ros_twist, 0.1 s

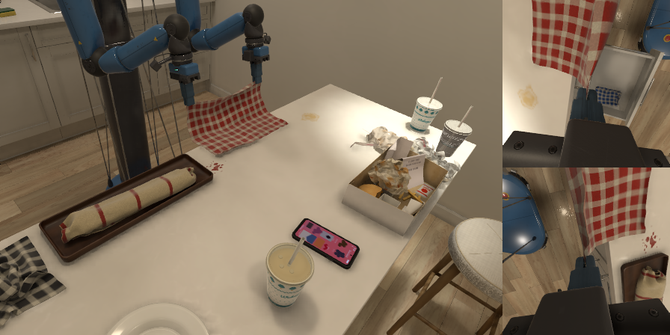R 419 -39 1044, 21 0 -98, 98 -1 21, 2. L 439 271 1044, 22 -1 -98, -98 1 -22, 3. Base. Camera 1194 -635 1560, -49 61 -63, 73 68 9

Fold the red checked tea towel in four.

right_twist: {linear: {x: 0.099, y: -0.001, z: 0.007}, angular: {x: 0.00, y: 0.00, z: 0.00}}
right_gripper: {position: 0.004}
left_twist: {linear: {x: 0.070, y: -0.003, z: 0.009}, angular: {x: 0.00, y: -0.07, z: 0.00}}
left_gripper: {position: 0.004}
cmd_vel: {linear: {x: 0.000, y: 0.000}, angular: {z: 0.00}}
